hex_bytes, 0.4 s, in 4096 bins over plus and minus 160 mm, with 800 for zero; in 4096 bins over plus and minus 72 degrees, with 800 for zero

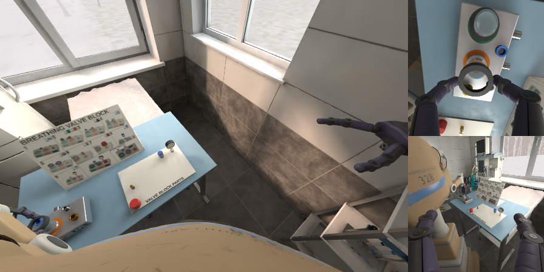R 322 258 192, -98 19 6, 8 12 99, 126, tips 0 -74 146, 0 74 147. L -623 601 58, 1 100 0, -73 0 68, 52, tips 0 34 146, 0 -34 146. Base. Camera 728, 0 78 62, 100 0 0

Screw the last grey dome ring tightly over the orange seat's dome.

7FD8047FB80080080000080080080080080080082C80B82E7FE7F77F3B38800800800800800800800800800
